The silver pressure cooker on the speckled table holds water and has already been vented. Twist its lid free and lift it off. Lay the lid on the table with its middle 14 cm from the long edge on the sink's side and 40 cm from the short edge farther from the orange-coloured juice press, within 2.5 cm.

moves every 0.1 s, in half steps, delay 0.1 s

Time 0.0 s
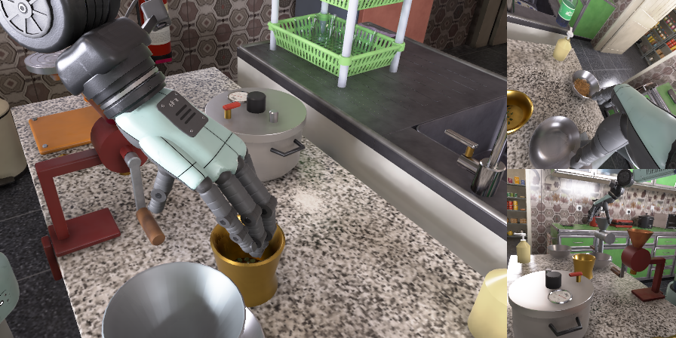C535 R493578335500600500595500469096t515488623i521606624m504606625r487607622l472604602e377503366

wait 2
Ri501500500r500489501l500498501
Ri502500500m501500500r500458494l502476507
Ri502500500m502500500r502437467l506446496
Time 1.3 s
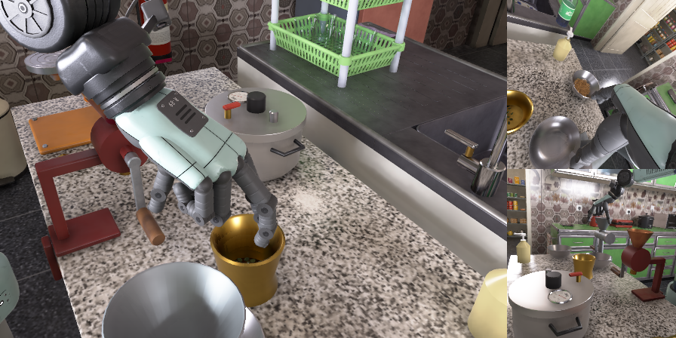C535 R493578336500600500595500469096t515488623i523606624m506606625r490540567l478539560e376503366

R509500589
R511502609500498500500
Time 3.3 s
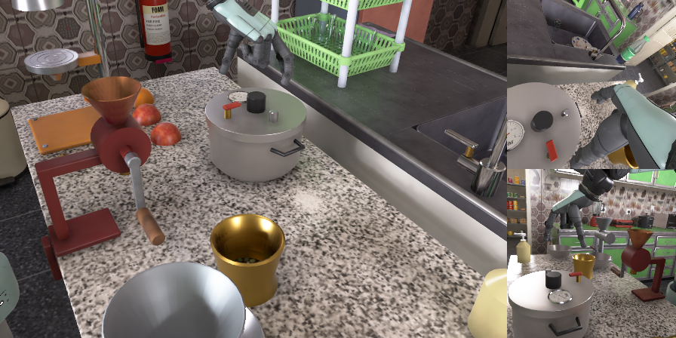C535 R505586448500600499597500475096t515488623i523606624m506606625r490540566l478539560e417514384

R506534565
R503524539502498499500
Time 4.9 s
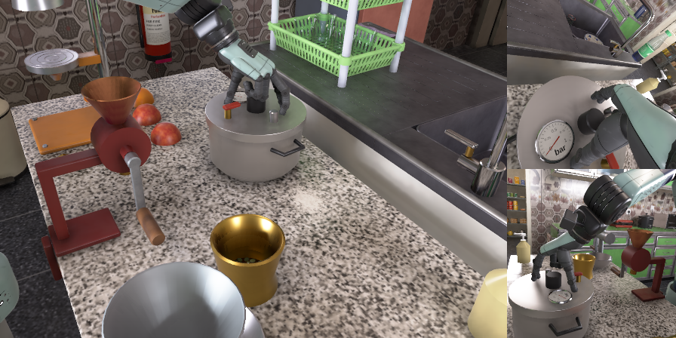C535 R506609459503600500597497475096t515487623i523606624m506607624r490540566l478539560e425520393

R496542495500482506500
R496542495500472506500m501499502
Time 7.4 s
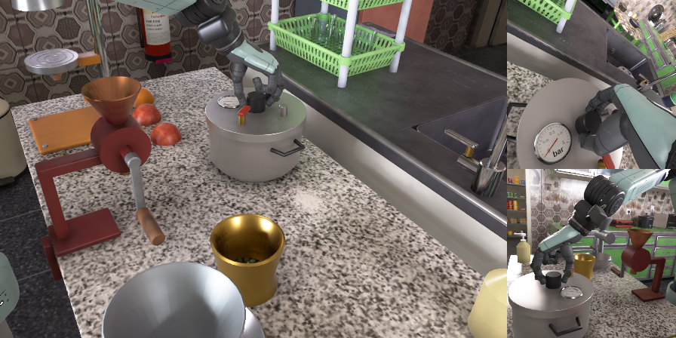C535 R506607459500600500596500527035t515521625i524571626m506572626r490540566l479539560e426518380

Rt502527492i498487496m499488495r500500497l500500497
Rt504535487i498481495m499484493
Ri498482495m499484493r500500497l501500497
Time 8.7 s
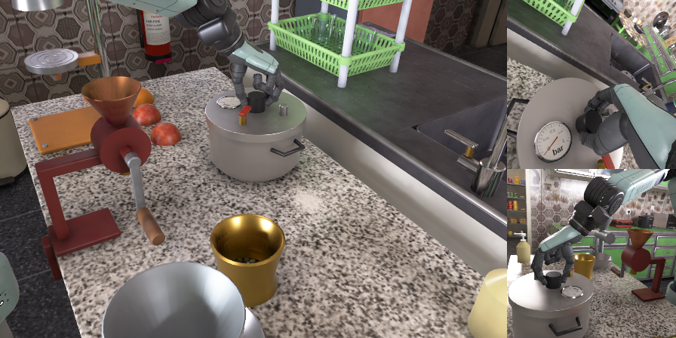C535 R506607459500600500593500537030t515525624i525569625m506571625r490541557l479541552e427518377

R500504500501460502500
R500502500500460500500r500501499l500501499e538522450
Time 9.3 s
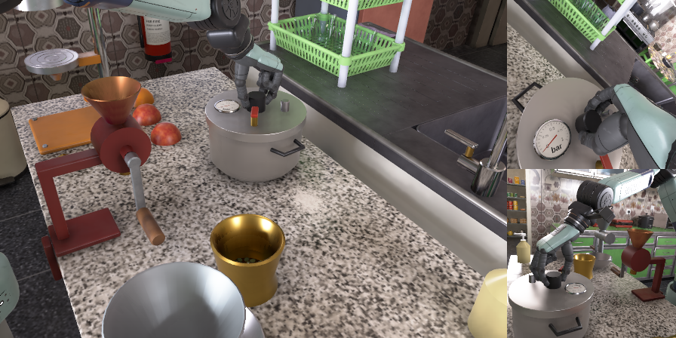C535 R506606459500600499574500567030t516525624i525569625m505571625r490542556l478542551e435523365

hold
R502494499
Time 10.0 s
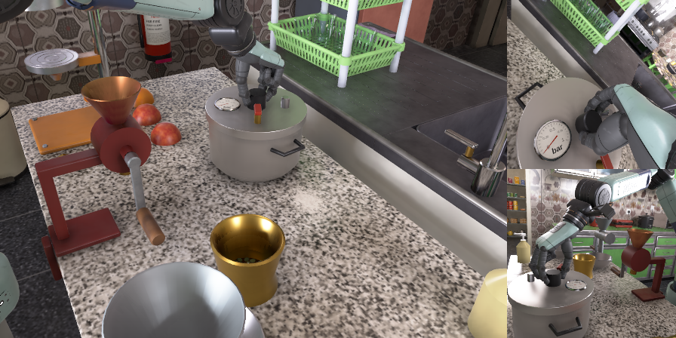C535 R506605459500600500572500569030t516525624i525569625m505571625r490542556l478542551e436523364

R513454482
R528456461i496479493m500481492r500501500
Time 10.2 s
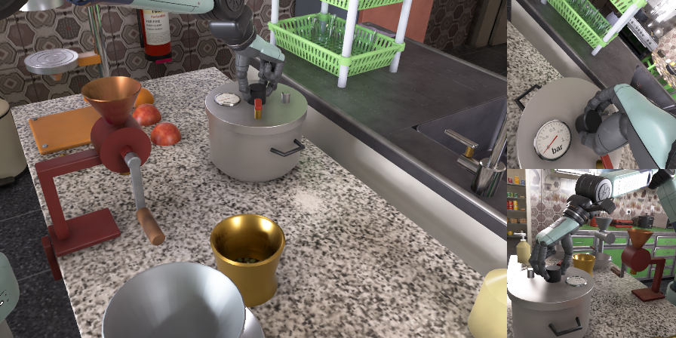C535 R507600458500600500572500569030t516525624i525569625m505571625r490542556l478542551e435523362

R543464433500504500500
R555472417500506500500
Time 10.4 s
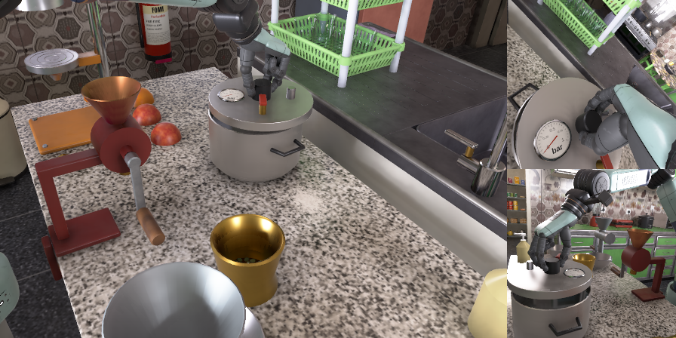C535 R510597453500600500573500568030t516525624i525569625m505571625r490543556l478542551e434522359

R562484405500508500500
R566490404500510500500
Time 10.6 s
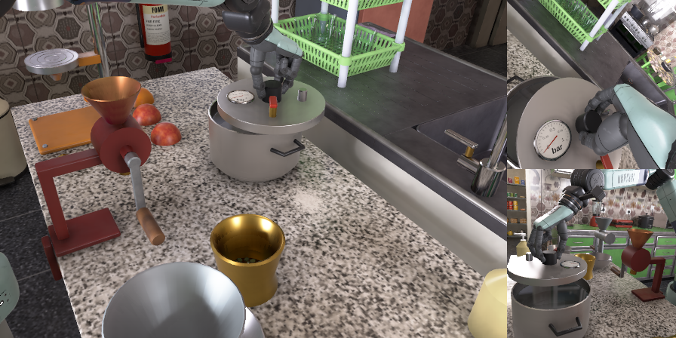C535 R516595444500600500574500567030t516525624i525569625m505571625r490543556l478542551e434523355

R567494402500512500500
R567496402500512500500e510518455
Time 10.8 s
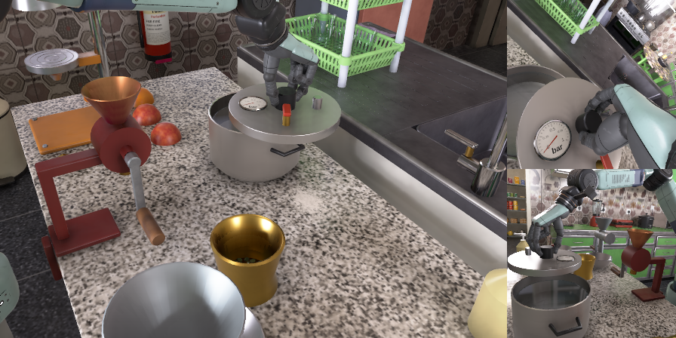C535 R522595435500600500577500564030t516525624i525569625m505571625r490543556l478542551e435524351

R567498400500512500500e512520455
R567500402500512500500e513522459
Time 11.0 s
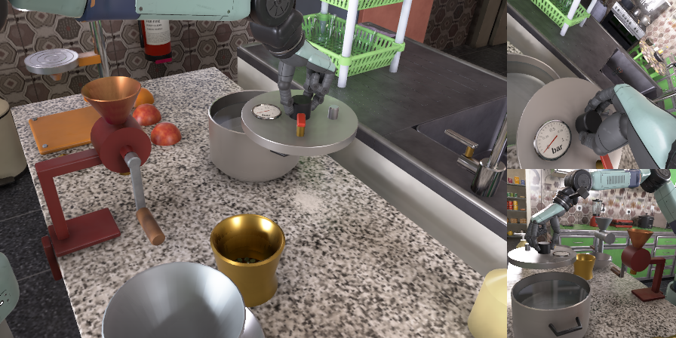C535 R528595425500600500579500561030t516525624i525569625m505571625r490543556l478542551e436526346

R564504405500512500500e513522465
R564514405500512500500e515526466
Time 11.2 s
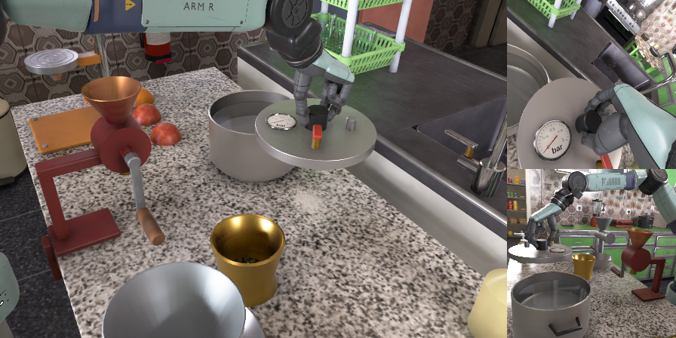C535 R535595416500600500582500558030t516525624i525569625m505571625r490543556l478542551e437528343

R557534415499510498500t502537484
R548556428499510498500
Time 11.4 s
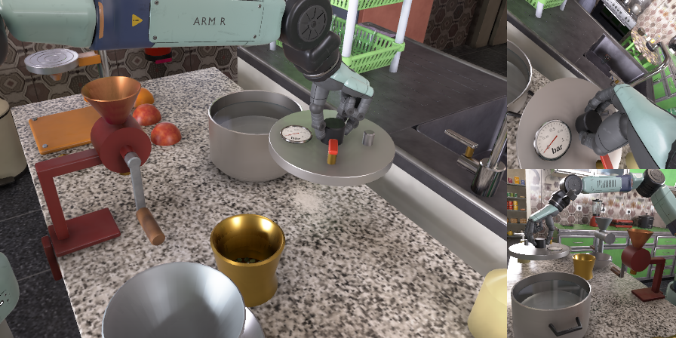C535 R540597408500600500584500555030t516525624i524569625m505571625r490543556l478542551e439531340

R533582449500508500500
R522598467500506500500
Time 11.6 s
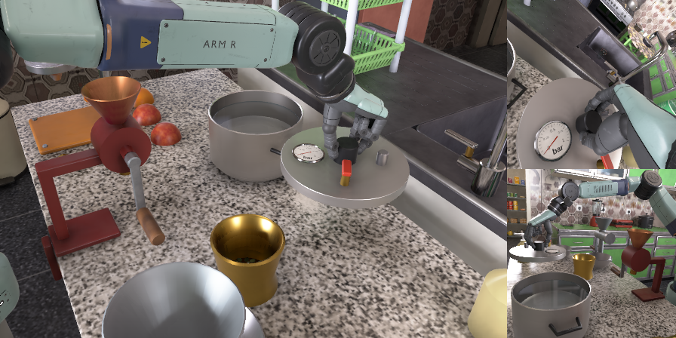C535 R544605402500600500585500552030t515525624i524569625m505571625r490543556l478542551e441534338

R510606485
R503604495
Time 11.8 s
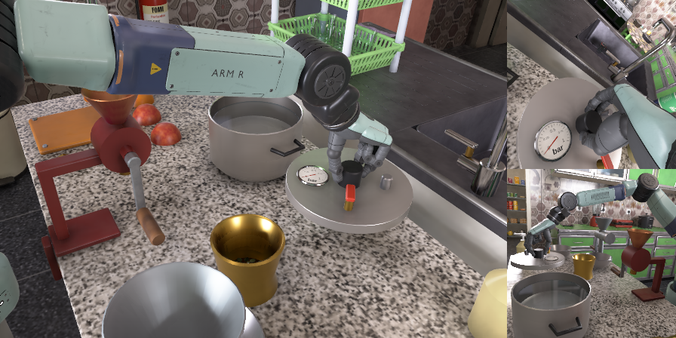C535 R545615400500600500586500551030t515525624i524569625m505571625r490543556l478542551e444537337

R500590500
R500574500e523526500
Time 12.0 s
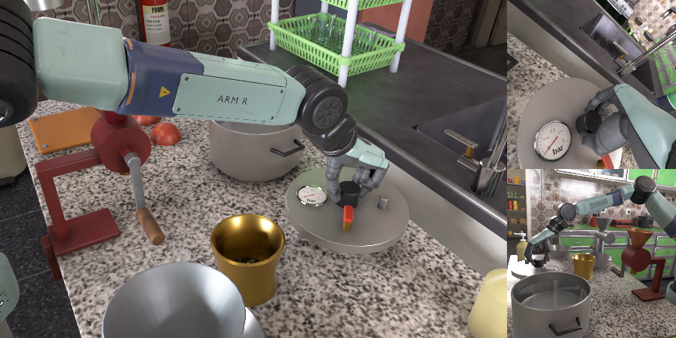C535 R545624400500600500586500551030t515525624i524569625m505571625r490543556l478542551e446539337

R500552500e516520499
R500536500e513514501
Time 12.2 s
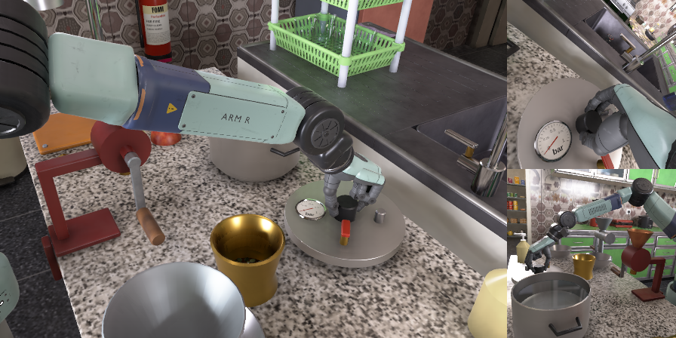C535 R545630400500600500586500551030t515525624i524569625m505571625r490543556l478542551e448542337

R498522501e507508502
R500512500
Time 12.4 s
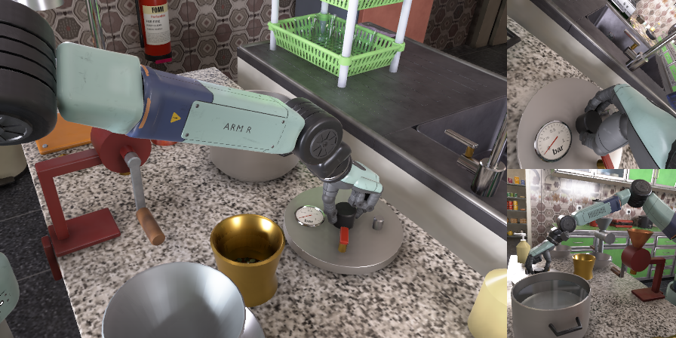C535 R545633400500600500586500551030t515525624i524569625m505571625r490543556l478542551e449542337

R500504500
hold
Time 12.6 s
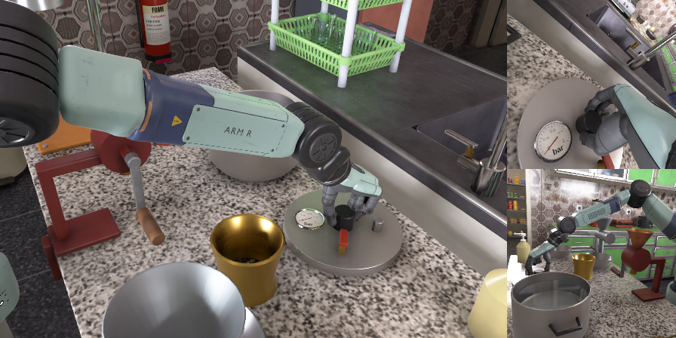C535 R545633400500600500586500551030t515525624i524569625m505571625r490543556l478542551e449543337

hold
R500504500t501520494i498489497m501490497
Rt500499500i500499500m500499500
Rt500498500i500502500m500502500
Rt500497500i500504500m500504500
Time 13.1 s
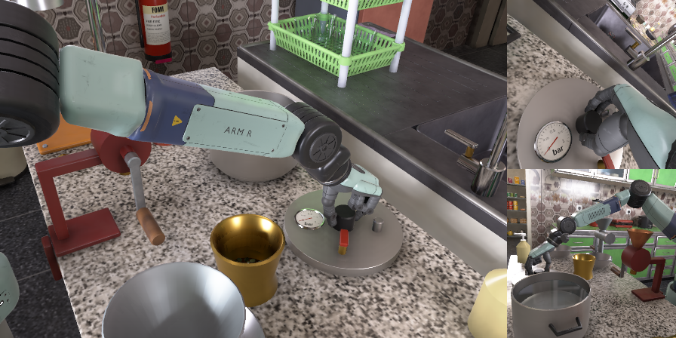C535 R545633400500600500586500551033t515522624i525570625m506571625r490543556l478542551e449543337

Rt500492500i500509500m500508500r500499502l500499501
Ri499508500m500508500r500498504l501497503
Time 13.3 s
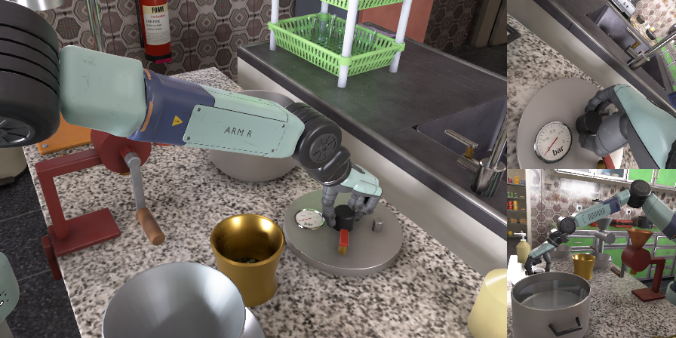C535 R545634400500600500586500551038t515521624i525573625m506574625r490543556l478542551e449543337

Rt500496500i499503500m500502500r500499503l500499503
Rr500499506l500500504
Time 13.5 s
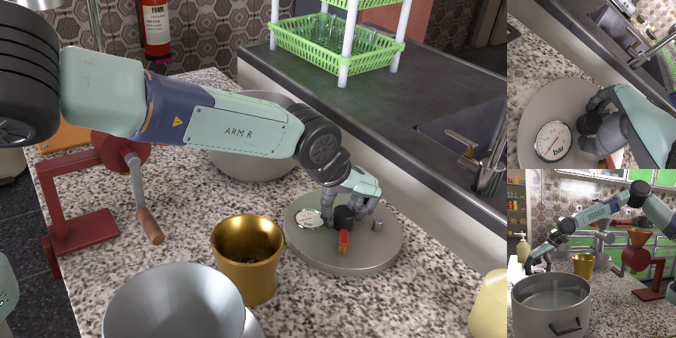C535 R545634400500600500586500551049t515515624i524579625m506580625r490541559l478540553e449543337

R500486500t500498500i500502500m501501500l500499505
R498464501r500499505l500500503
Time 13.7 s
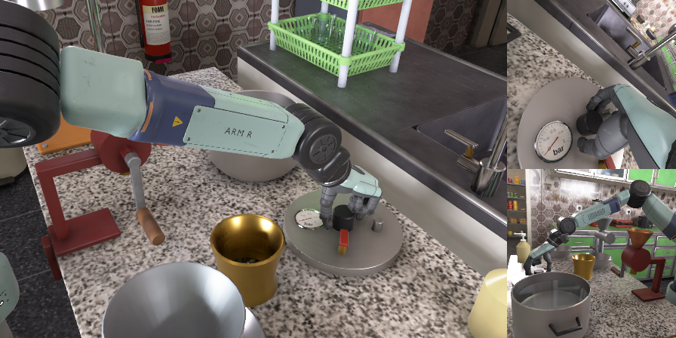C535 R545634400500600500586500551048t515515624i524578625m506578625r490541562l478540555e449543337

R493432498t500489500i500512500m500511500r500500502l500500502
R487406498t500478500i500522500m500522500r500500502l501500502
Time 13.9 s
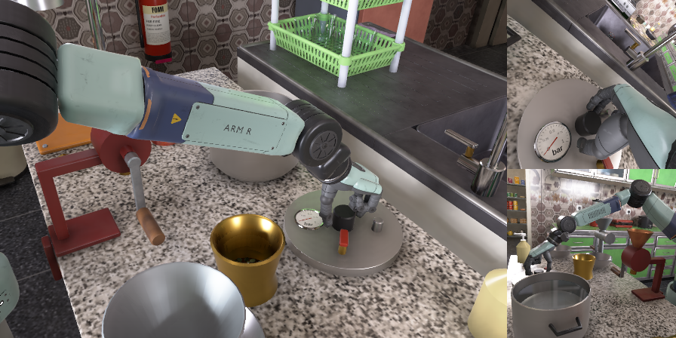C535 R545630400500600500586500551052t515513624i524581625m506581625r490540565l478540557e447540337

R476392495t500477499i500522499m500524500l501500501
R467396493t500484498l500499501
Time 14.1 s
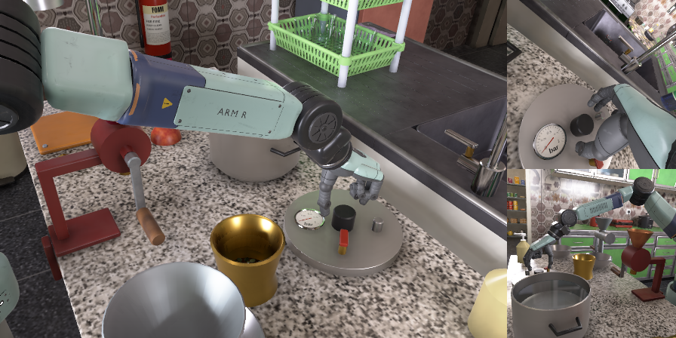C535 R544620400500600500586500551083t515498625i524597626m506596626r490540566l479540559e443536336

R460414493i500505499l500499501
R460436493e455466488
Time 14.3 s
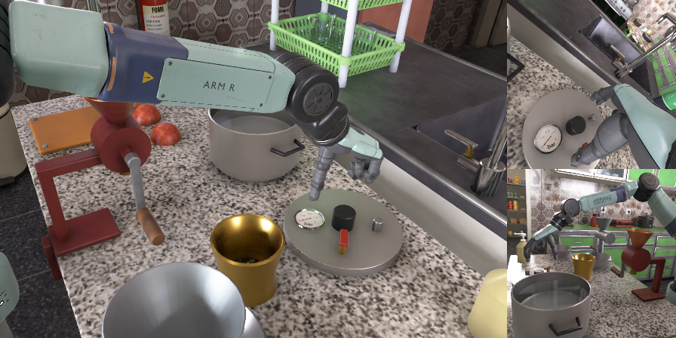C535 R540611399501600500586499551096t515489623i524604625m506606625r490540566l478539559e437531336

R469460494e470478490
R484480496e486490494
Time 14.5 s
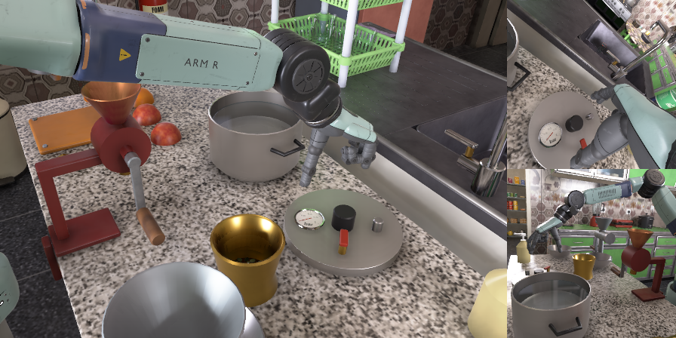C535 R537605398501600500586499551096t515488623i524606624m506606625r490540566l479539560e434529335

hold
hold
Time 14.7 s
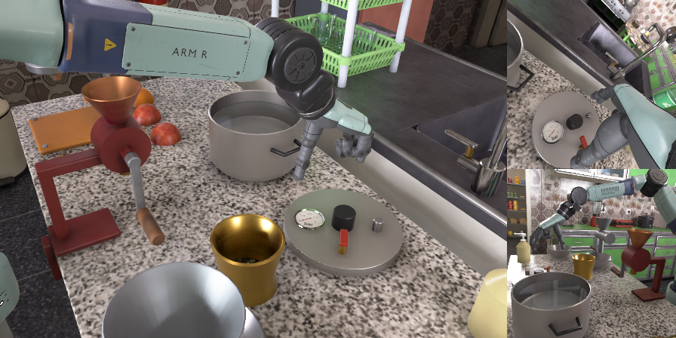C535 R535604398500600500586500551096t515488623i524605624m506606625r490540566l479539560e433528334

hold
hold
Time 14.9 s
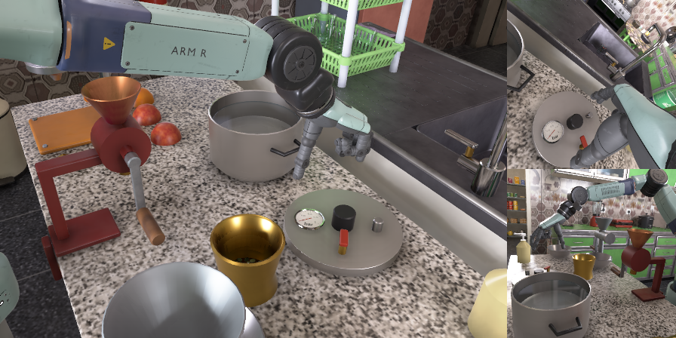C535 R535604398500600500586500551096t515488623i524605624m506606625r490540566l479539560e433528334

hold
hold
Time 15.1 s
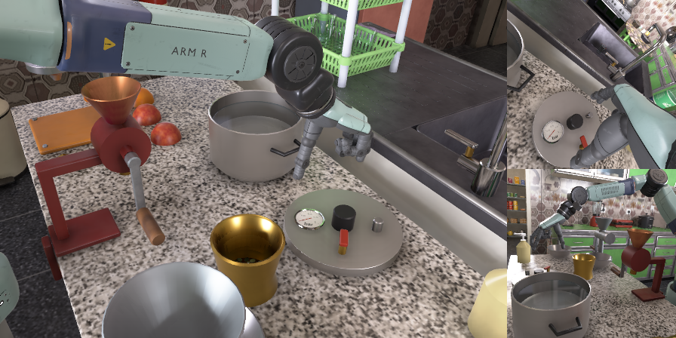C535 R535604398500600500586500551096t515488623i524605624m506606625r490540566l479539560e433528334

hold
hold
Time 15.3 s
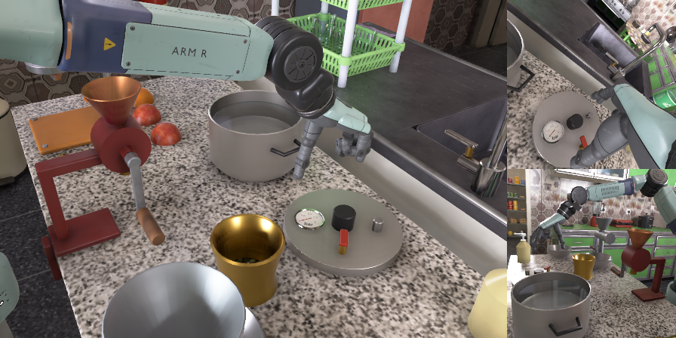C535 R535604398500600500586500551096t515488623i524605624m506606625r490540566l479539560e433528334

hold
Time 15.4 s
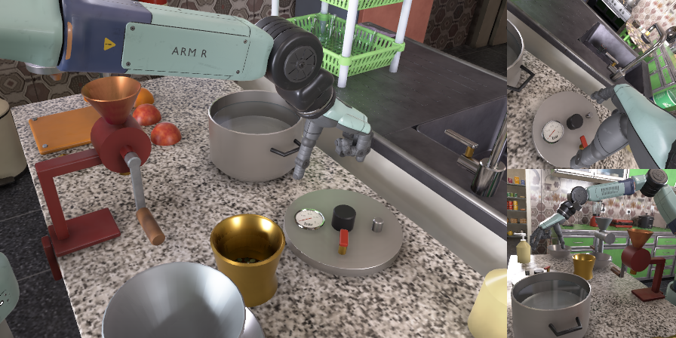C535 R535604398500600500586500551096t515488623i524605624m506606625r490540566l479539560e433528334

hold
hold
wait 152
done
